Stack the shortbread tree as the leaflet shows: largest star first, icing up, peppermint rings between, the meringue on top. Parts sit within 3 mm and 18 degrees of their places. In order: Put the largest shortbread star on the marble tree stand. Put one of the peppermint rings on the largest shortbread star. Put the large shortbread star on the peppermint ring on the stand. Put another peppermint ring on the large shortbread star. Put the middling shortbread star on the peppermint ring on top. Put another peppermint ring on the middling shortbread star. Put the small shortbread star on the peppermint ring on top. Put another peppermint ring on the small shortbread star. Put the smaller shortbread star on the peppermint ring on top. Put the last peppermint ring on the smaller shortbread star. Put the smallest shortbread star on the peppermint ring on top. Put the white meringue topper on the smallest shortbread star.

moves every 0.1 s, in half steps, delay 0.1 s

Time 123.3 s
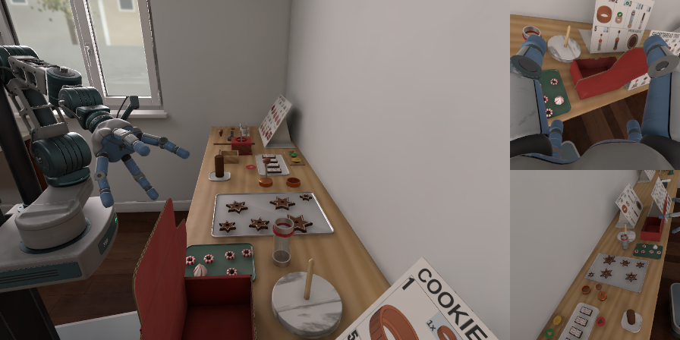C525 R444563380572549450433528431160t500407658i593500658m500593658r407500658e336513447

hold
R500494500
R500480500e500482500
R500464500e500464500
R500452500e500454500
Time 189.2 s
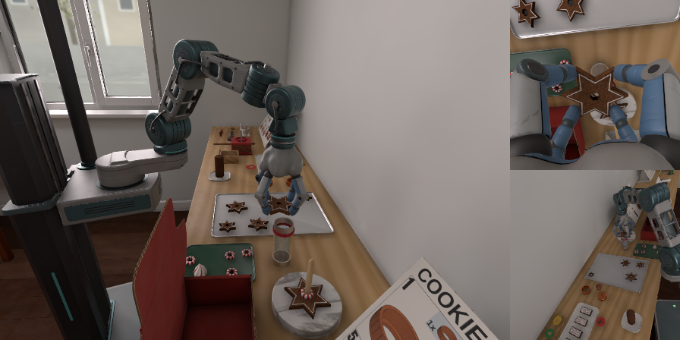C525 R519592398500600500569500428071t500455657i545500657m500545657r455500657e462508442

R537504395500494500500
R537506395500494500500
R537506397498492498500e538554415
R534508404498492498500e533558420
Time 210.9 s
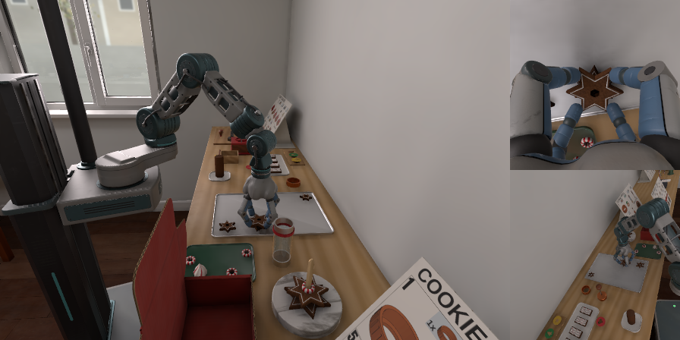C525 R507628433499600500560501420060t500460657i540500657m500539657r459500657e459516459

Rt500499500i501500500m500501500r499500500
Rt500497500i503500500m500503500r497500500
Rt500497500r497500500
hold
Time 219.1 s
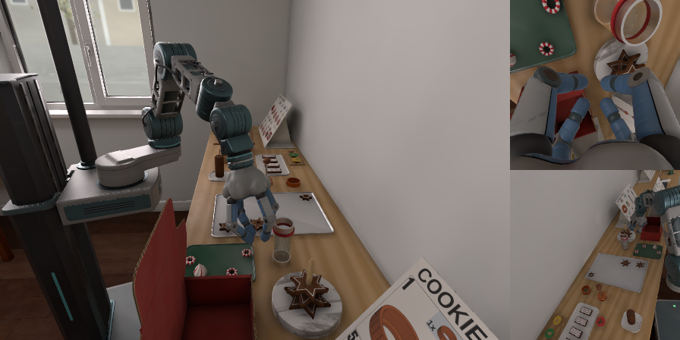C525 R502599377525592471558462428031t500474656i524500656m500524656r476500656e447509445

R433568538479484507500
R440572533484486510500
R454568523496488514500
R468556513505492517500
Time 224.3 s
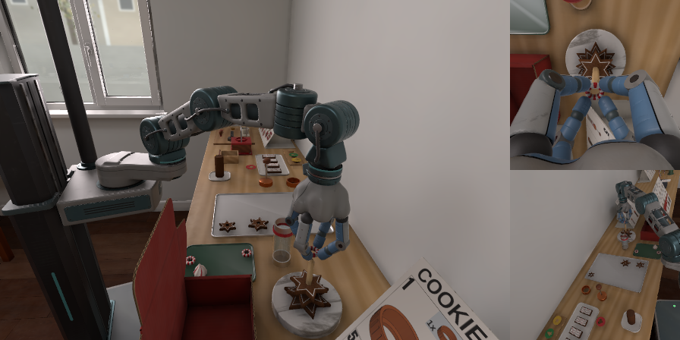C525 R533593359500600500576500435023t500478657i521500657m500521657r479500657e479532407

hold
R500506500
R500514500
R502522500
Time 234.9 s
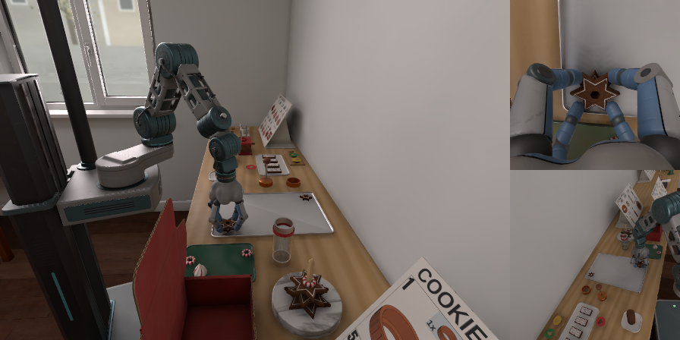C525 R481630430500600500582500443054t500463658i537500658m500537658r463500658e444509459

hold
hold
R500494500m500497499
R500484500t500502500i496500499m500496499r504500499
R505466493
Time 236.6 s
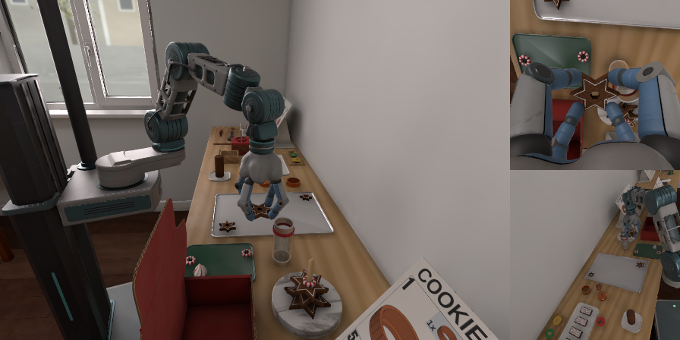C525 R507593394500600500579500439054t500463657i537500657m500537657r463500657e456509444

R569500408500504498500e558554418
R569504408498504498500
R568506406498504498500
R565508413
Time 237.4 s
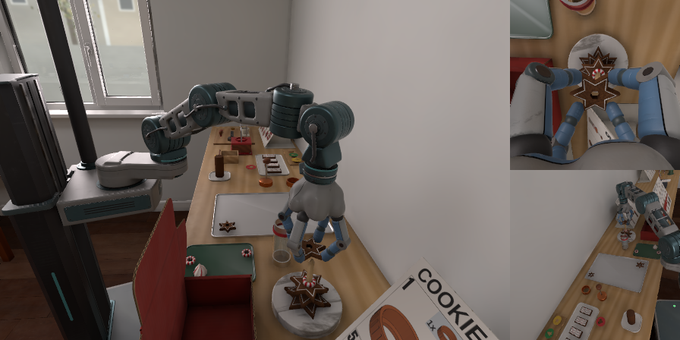C525 R532594360499600501576501436054t500463657i537500657m500537657r463500657e478530409

R505500495
hold
hold
hold
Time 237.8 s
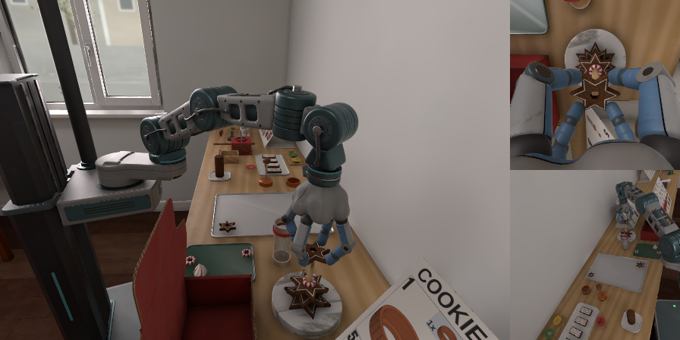C525 R533594359500600500576500435054t500463657i537500657m500537657r463500657e479532407

R502506500
R502512502
R502520502
R500522502
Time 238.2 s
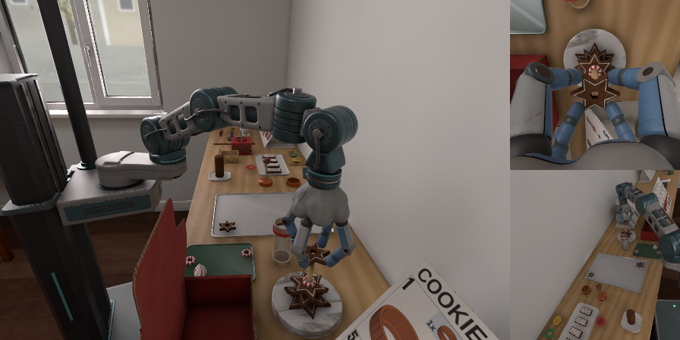C525 R533596359500600500576500435054t500463657i537500657m500537657r463500657e479533407

R500524502
R500526500
R500538500
R500548500
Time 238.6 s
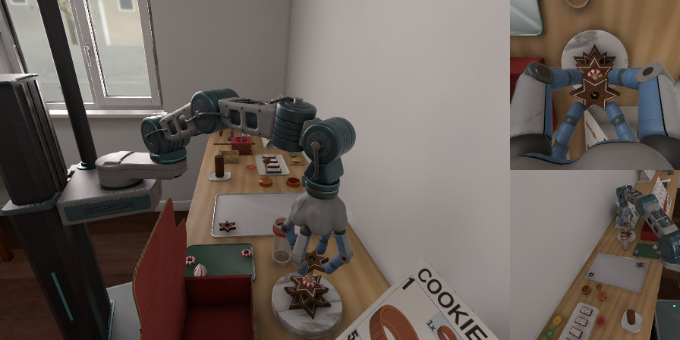C525 R533602359500600500576500435054t500463657i537500657m500537657r463500657e479534407

R500550500
R500546500e504522503
R500532500
R500516500
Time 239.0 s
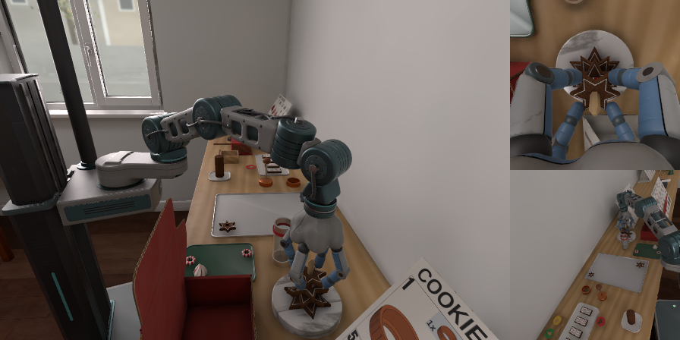C525 R533612359500600500576500435054t500463657i537500657m500537657r463500657e480537407

R500504500
hold
Rt500502499i497500500r505500498
hold
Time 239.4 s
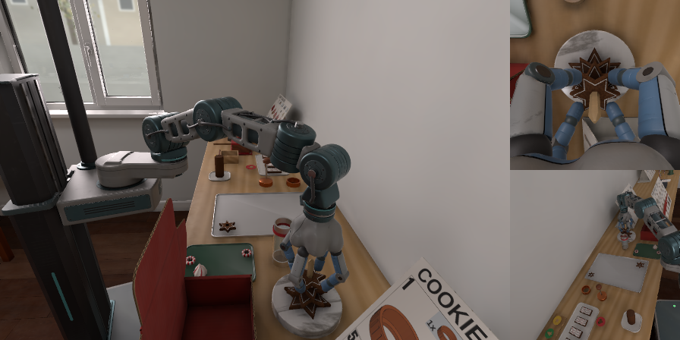C525 R533613359500600500576500435054t500463657i537500657m500537657r463500657e480539407

hold
Rt500501500i498500500m500498500r502500500
Rt500500501i500500499m500499500r500500501
Rt500498500i502500499m500502500r498500500
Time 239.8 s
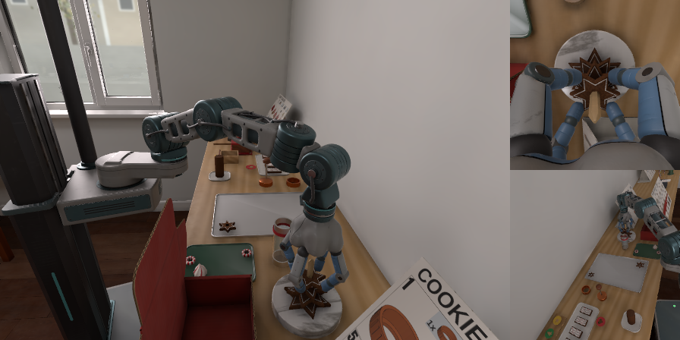C525 R533613359500600500576500435055t500463657i538500657m500537657r463500657e480539407

Rt500497500i503500500m500503500r497500500
Ri503500500
Rt500498500i501500500
Rm500502500r499500500
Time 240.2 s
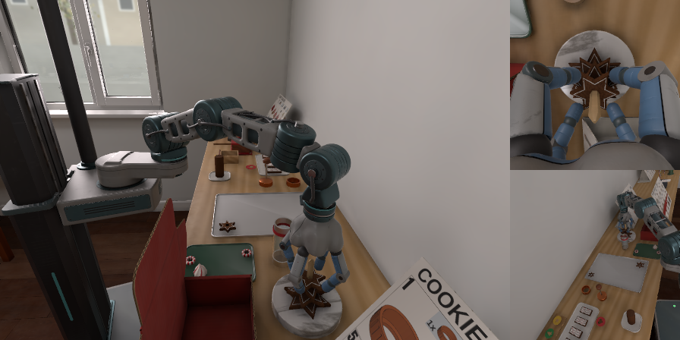C525 R533613359500600500576500435060t500460657i541500657m500540657r460500657e480539407

Rt500499500r499500500
Rt500499500i501500500r499500500
Ri501500501r499500500
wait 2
R500488500
R500472500t500505500i494500500m500494500r506500500
R500448500t500511500i487500500m500488500r512500500
R500430502t500511500i488500500m500488500r512500500
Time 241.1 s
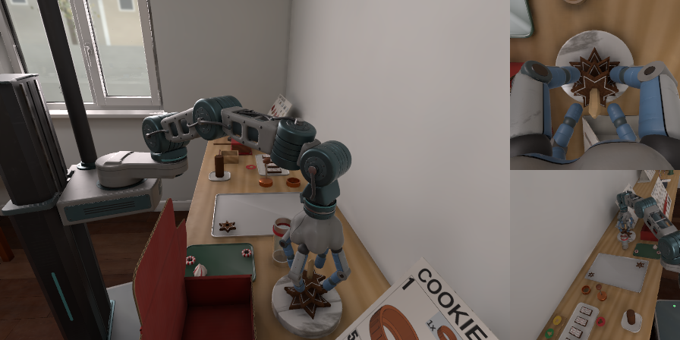C525 R533610359500600500576500435061t500460657i540500658m500540657r460500658e480537407

R492424513498500498500t500502500i496500499m500496499r504500499
R483430530497498493500t500505498i491500497m500492497r509500497
R471448556492496487500t500501500i497500500m500498500r502500500
R458468574489496480500t500504500i494500499m500494499r506500499e432432607
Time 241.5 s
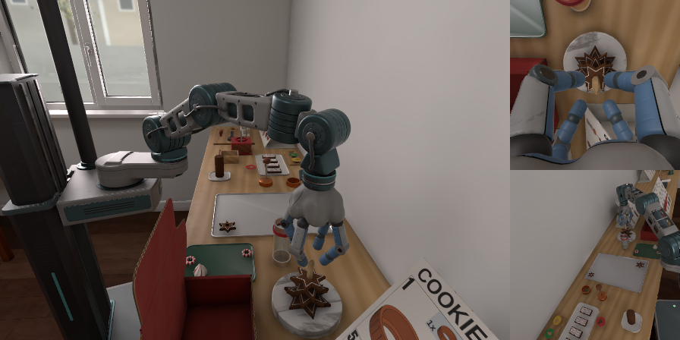C525 R532596362503600498576497436042t500469657i529500657m500530657r470500657e476529412

R444486586487498478500t500505498i492500497m500492497r508500497
R434496587488498476500t500501501i502500501m500501501r499500501
R424504581488496474500t500501500i499500500m500500501r500500501
R419512578488496474500t500497501i505500502m500505502r495500502
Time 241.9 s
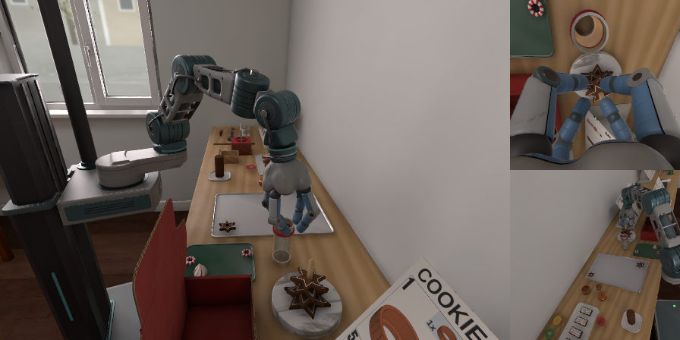C525 R522592378519598490576479439030t500474656i523500655m500523655r477500655e460515436

R414522569488496476500t500499500m500503501r497500501
R412532559487496478500t500499501
R408540546490496484500i502500501
R405544537493498491500
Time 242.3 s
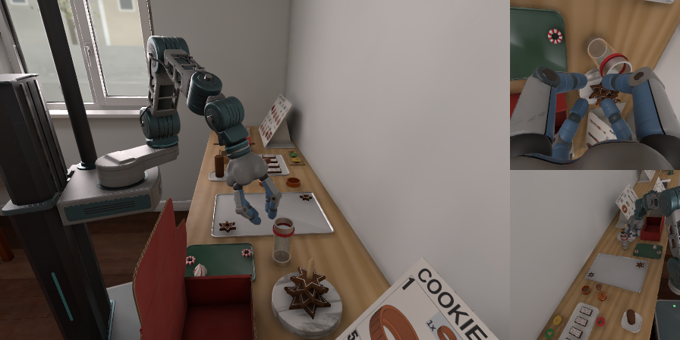C525 R505596393538591481572459444036t500472657i527500657m500527657r473500657e438505454

R405546525494498497500
R402546517495498503500e472482508
R402544507495498507500e488480498
R403544499494498509500e493484491
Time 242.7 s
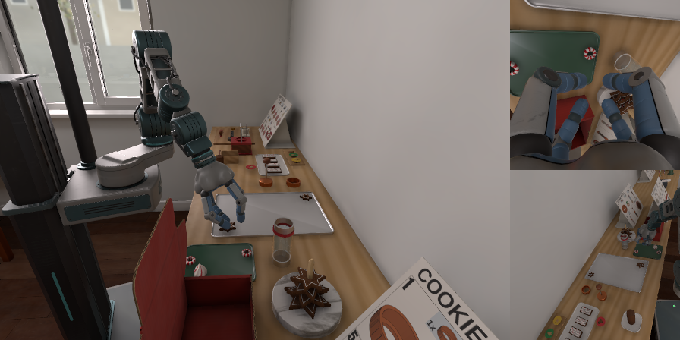C525 R485605399542588477571453448037t500472658i528500658m500528657r473500657e427501459

R400542490494498509500e488494484
R403540485494500509500
R418536481498500512500
R436532480501500516500
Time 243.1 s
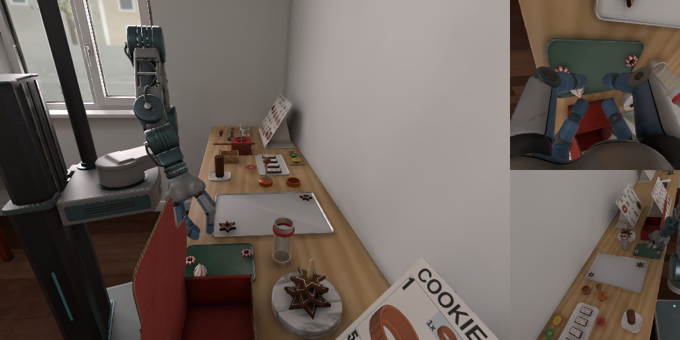C525 R464614398537589474575455451037t500472658i528500658m500528657r473500657e425499456

R465528480509500522500
R491524480516500527500e539508462
R507522481522500528500e550510453
R515520484524500528500
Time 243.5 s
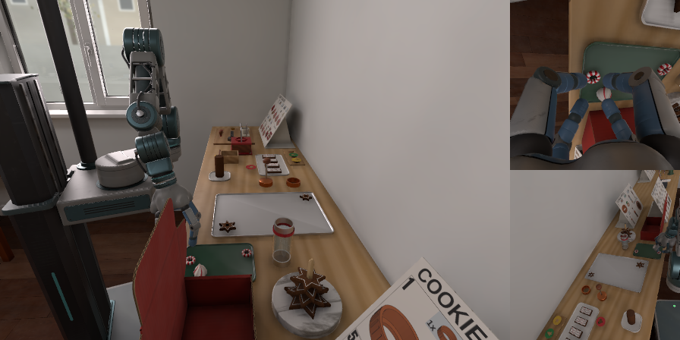C525 R455620394524595479580469450037t500472658i528500658m500528657r473500657e427501449

R516518486522500528500
R516514488520500526500
R512512490515502519500
R507508493508500511500
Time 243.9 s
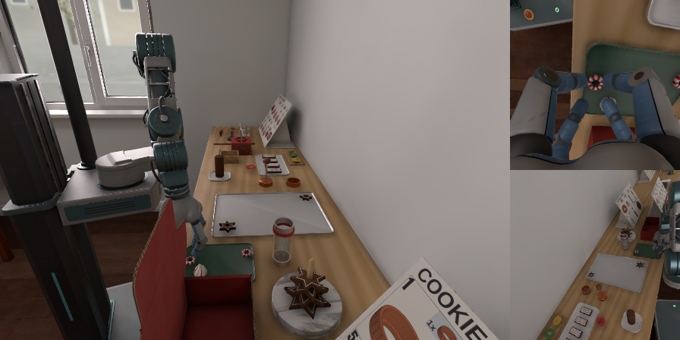C525 R457624391505600496584493446037t500472658i528500658m500528657r473500657e437505439

R502504498503500505500
R502502500
hold
hold
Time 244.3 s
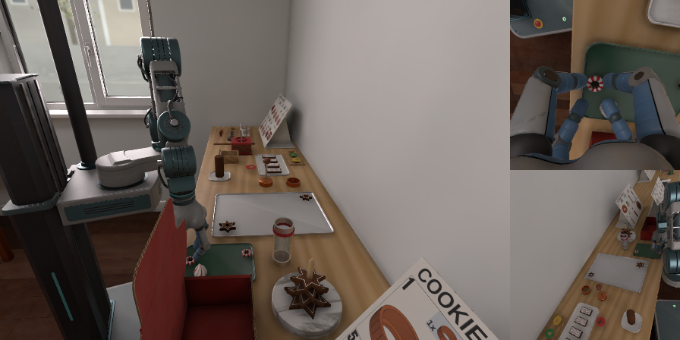C525 R458625391500600500584500446037t500472658i528500658m500528657r473500657e440507436

hold
R504504501
R508508503
R510516504
R510520504
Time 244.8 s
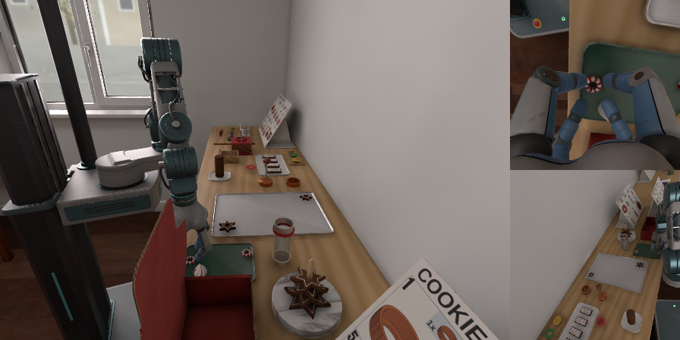C525 R459626391500600500584500446037t500472658i528500658m500528657r473500657e441507436

R508520503
R504518501
R502514500
R502508500
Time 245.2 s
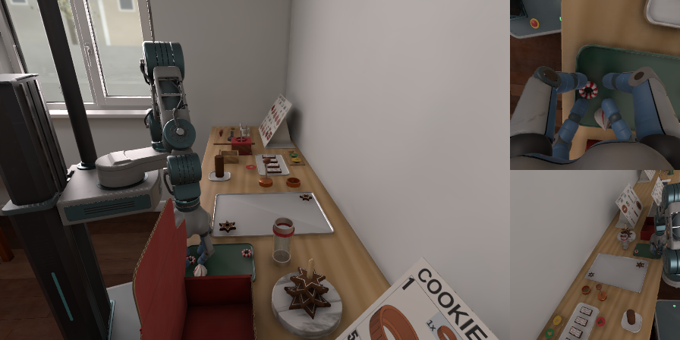C525 R461631391500600500584500446037t500472658i528500658m500528657r473500657e443509434

R510504502
R518502503
R516502503
R506502501
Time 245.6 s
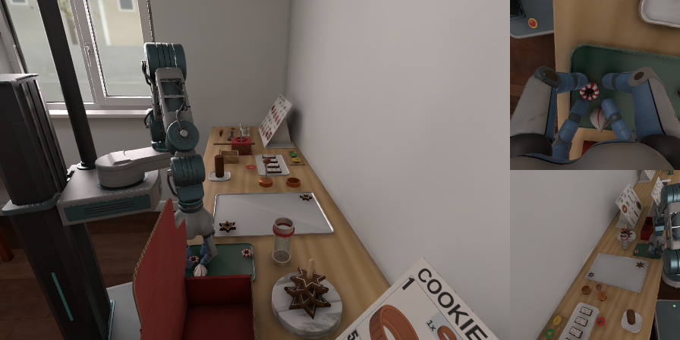C525 R463631392500600500584500446037t500472658i528500658m500528657r473500657e444510433

R490502496
R483502495i501500500
R484504497
hold
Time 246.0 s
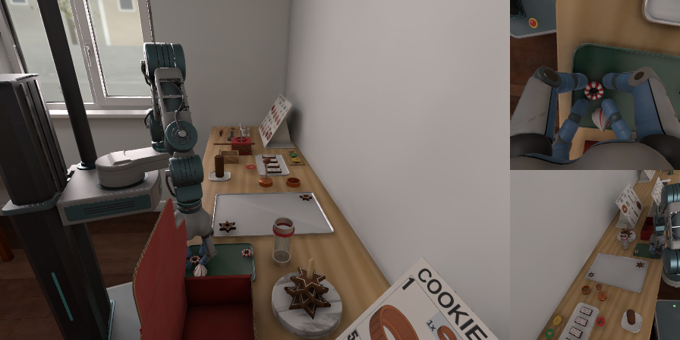C525 R461631391500600500584500446036t500473657i528500657m500528657r473500657e443510433

R498504500
Rt500504500i496500500m500496500r504500500
hold
Rt500504500i495500500m500496500r504500500
Rt500503500i496500500m500496500r504500500
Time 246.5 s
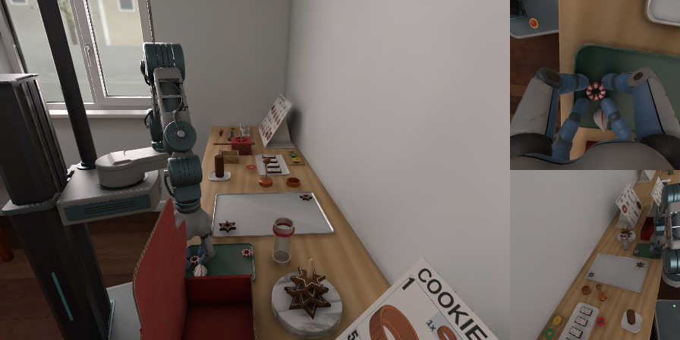C525 R461631391500600500584500446030t500476657i526500657m500525657r475500657e443510433

Rt500502499i496500499m500497499r503500499
Rt500503499i495500498m500495498r505500498
Rt500503499
hold
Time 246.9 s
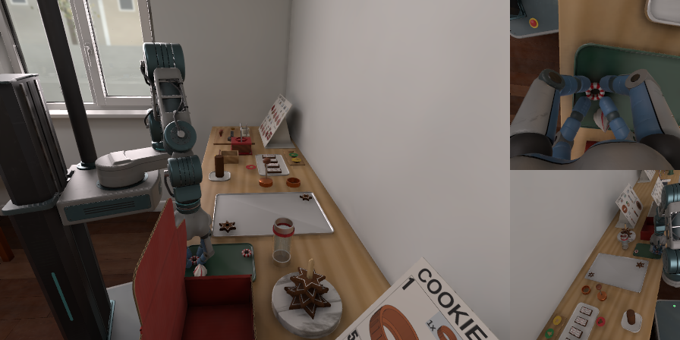C525 R461631391500600500584500446025t500478657i522500657m500522657r478500657e443510433

hold
R500496500
R500488500
R507472505
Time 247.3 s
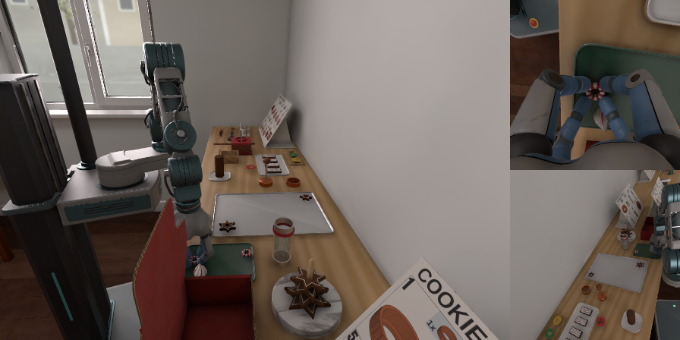C525 R461631391500600500584500446024t500479657i522500657m500522657r478500656e443510433

R516460513
R537454524
R555454533
R571452540
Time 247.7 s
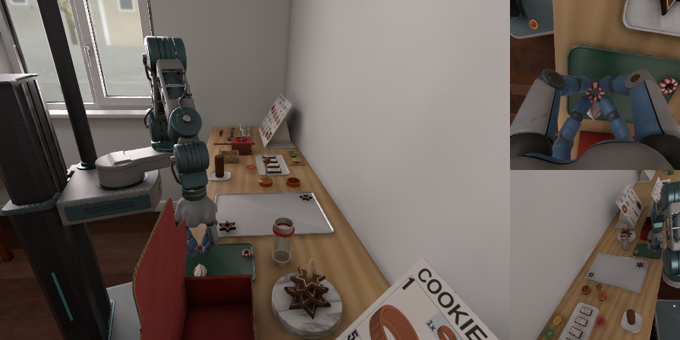C525 R466622395500600500584500446024t500479657i522500657m500522657r478500656e443506439

R580452543
R584450542
R587448536
R587444526
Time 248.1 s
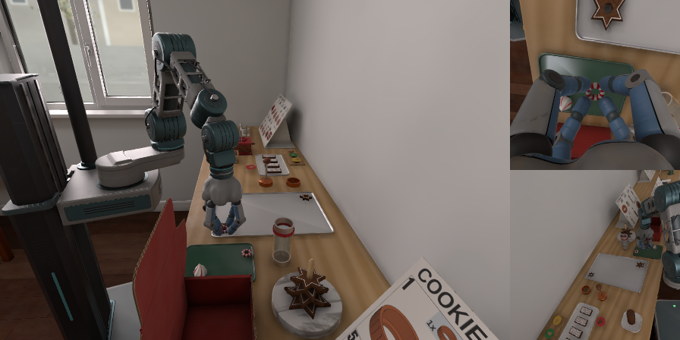C525 R483612403500600499584500446024t500479657i522500657m500522657r478500656e446504447

R588442518
R588440506
R586442494
R585452475
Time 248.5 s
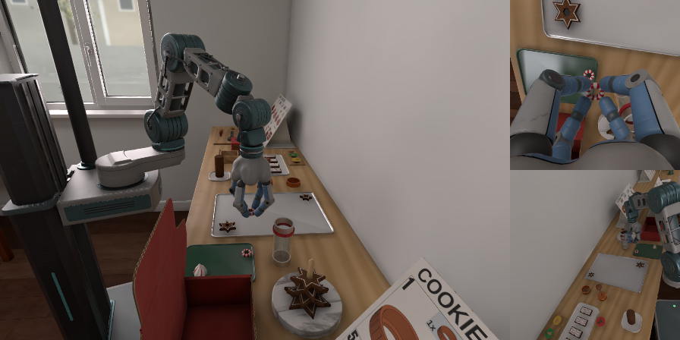C525 R502599406500600499584500446024t500479657i522500657m500522657r478500656e452504450

R584464459
R580480440
R573492425e559548433
R561500412
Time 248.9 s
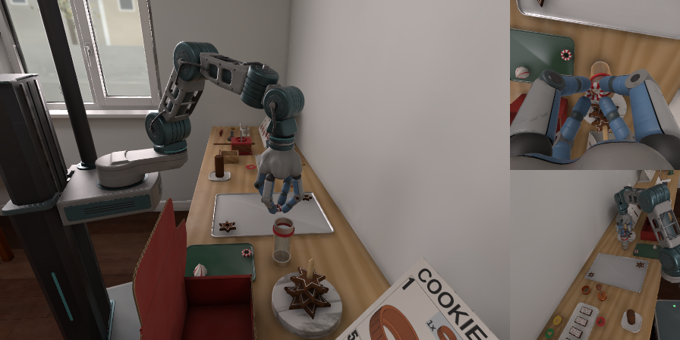C525 R519592397500600500584500446024t500479657i522500657m500522657r478500656e462509442

R550504405
R541504397
R533506394
R524506401
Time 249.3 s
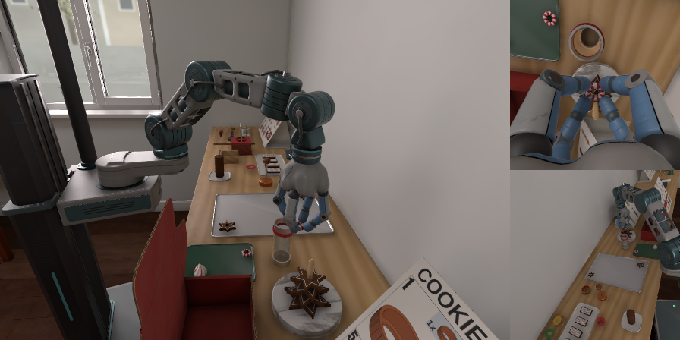C525 R529593377499600500584500446024t500479657i522500657m500522657r478500656e473519425

R518504412
R513502433
R507502457
R503502480
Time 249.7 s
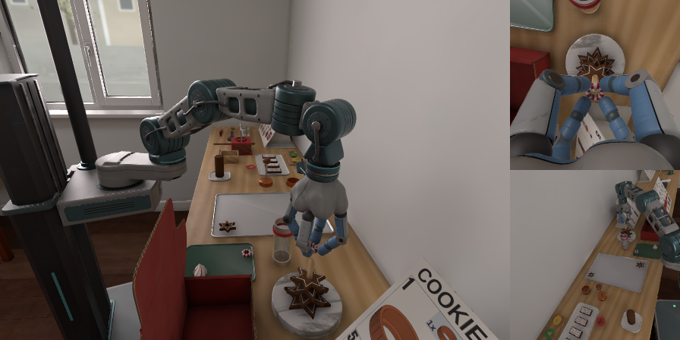C525 R533593360500600500584500446024t500479657i522500657m500522657r478500656e478528408

R501500494
hold
hold
R500506500
R500514502
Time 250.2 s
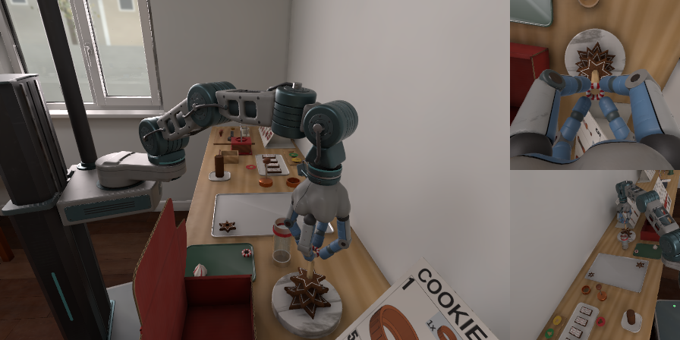C525 R533594359500600500584500446024t500479657i522500657m500522657r478500656e478530406

R502522502
R500528502
R498538500
R500544500
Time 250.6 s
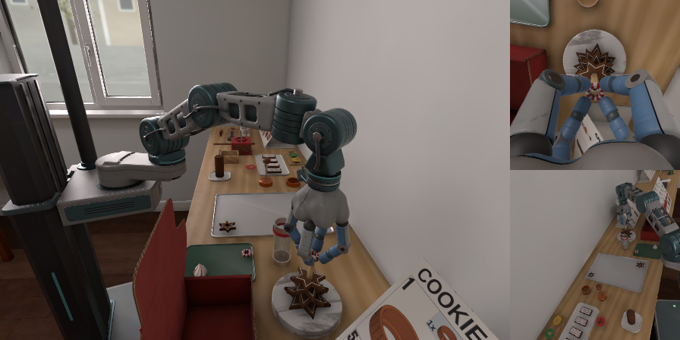C525 R533598359500600500584500446024t500479657i522500657m500522657r478500656e478531406

R502546500
R500544500
R500530500
R500516500
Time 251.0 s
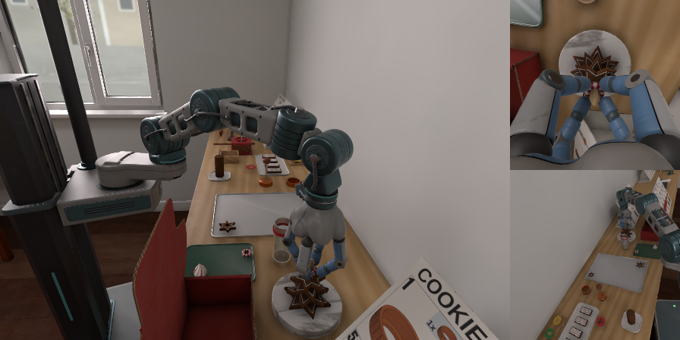C525 R533607359500600500584500446024t500479657i522500657m500522657r478500656e479533406

R500506500
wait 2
Ri498500499m500497499r502500499
Rt500501500i499500500m500499500r501500500
Rt500499500i501500500m500501500r499500500
Rt500497500i503500500m500503500r497500500
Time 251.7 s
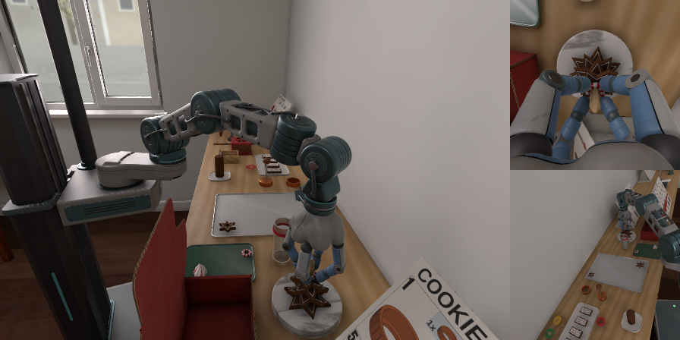C525 R533609359500600500584500446025t500478657i522500657m500522657r478500657e479534406

Rt500497500r497500500
Rt500497500
Rt500498500i502500500m500502500r498500500
Rt500498500
Ri502500501r498500501
Rm500501501
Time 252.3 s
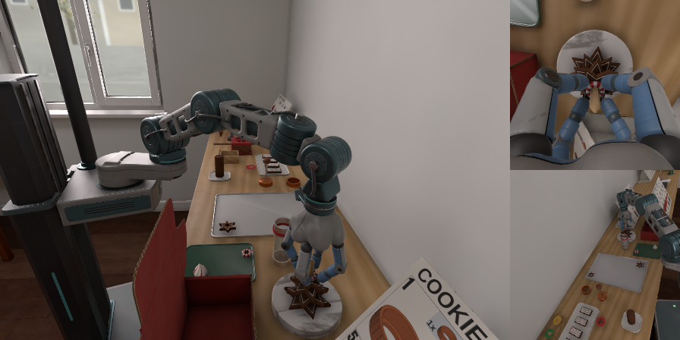C525 R533609359500600500584500446033t500474657i526500657m500526657r474500657e479534406

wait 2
R500488500t500487501i512500500m500512500r488500500
R500474502t500486501i513500500m500514500r487500500
R497450504t500489500e497488506
R493434507498500498500m500505500
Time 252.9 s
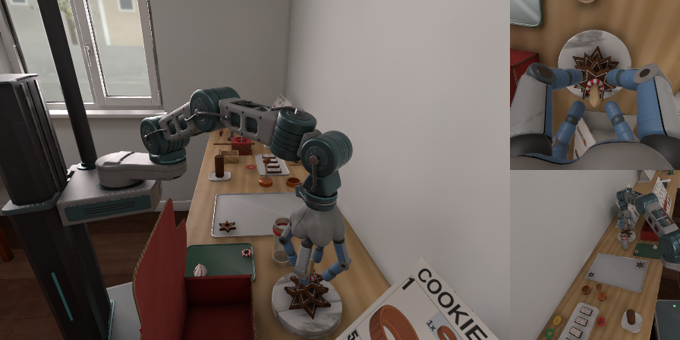C525 R533606359500600500584500446057t500462658i537500658m500537658r463500658e479533407

R482434521495500493500r498500500
R465446539492500487500
R450468561489502478500
R435486577486502473500
